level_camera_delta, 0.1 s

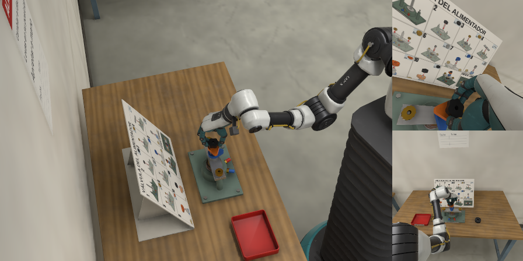R -15 1384 1182, 0 100 0, -98 0 20, 29, tips 16 24 124, 24 69 125, 5 68 125, -10 40 60, -21 40 54. Base. Camera 1562, -4 74 67, 100 5 0

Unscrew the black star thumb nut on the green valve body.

R501500500500441501485t501532488i498482495m500485495r500501498l500501499 B500500500
